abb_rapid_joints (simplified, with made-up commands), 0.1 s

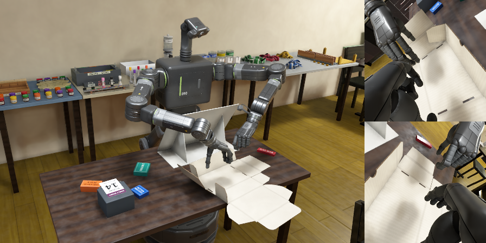R joints 87 37 -93 81 117 -59 -62, 516 -104 116, 5 1 -100, -8 100 0, 89, tips 15 -5 124, 21 99 125, 4 99 125, -12 100 122, -28 98 106. L joints 101 38 -112 101 104 -35 -22, 476 66 128, 6 0 -100, -25 97 -1, 33, tips 16 -12 113, 16 -77 109, 6 -43 74, -10 -40 67, -21 -39 60. Torso joints 269. Base. Camera 1576 -886 885, -80 45 -40, 48 88 3
T_ROB_R: MoveAbsJ [86.9,36.9,-93.1,80.7,116.8,-58.5,-62.0], v10, fine, tool0;
T_ROB_R: g_MoveTo 89.0;
T_ROB_R: Set_thumb [14.9,-5.1,124.2];
T_ROB_R: Set_index [20.6,98.9,125.3];
T_ROB_R: Set_middle [4.1,99.0,125.1];
T_ROB_R: Set_ring [-12.3,99.5,121.6];
T_ROB_R: Set_little [-27.7,97.5,105.9];
T_ROB_L: MoveAbsJ [101.3,38.3,-112.3,101.0,103.9,-34.9,-22.3], v10, fine, tool0;
T_ROB_L: g_MoveTo 33.0;
T_ROB_L: Set_thumb [15.6,-12.3,113.3];
T_ROB_L: Set_index [15.7,-77.3,109.2];
T_ROB_L: Set_middle [6.3,-43.4,74.5];
T_ROB_L: Set_ring [-9.9,-40.2,66.5];
T_ROB_L: Set_little [-21.2,-38.8,59.8];
Set_torso [269.1];
Set_base [0.0,0.0,0.0];

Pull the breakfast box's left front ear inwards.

T_ROB_R: MoveAbsJ [84.8,35.1,-94.3,79.9,115.9,-55.6,-62.2], v150, fine, tool0;
T_ROB_R: g_MoveTo 89.1;
T_ROB_R: Set_thumb [15.1,-5.4,123.7];
T_ROB_R: Set_index [20.8,99.4,124.8];
T_ROB_R: Set_ring [-12.3,99.6,121.7];
T_ROB_R: Set_little [-28.0,99.0,105.6];
T_ROB_L: MoveAbsJ [101.3,40.0,-112.1,102.0,104.1,-35.6,-23.2], v150, fine, tool0;
T_ROB_L: g_MoveTo 28.9;
T_ROB_L: Set_thumb [15.6,-17.3,106.3];
T_ROB_L: Set_index [15.7,-76.3,107.2];
T_ROB_L: Set_middle [6.3,-43.1,75.2];
T_ROB_L: Set_ring [-10.1,-40.2,67.0];
T_ROB_L: Set_little [-21.7,-38.9,59.5];
Set_base [-0.1,0.2,0.0];
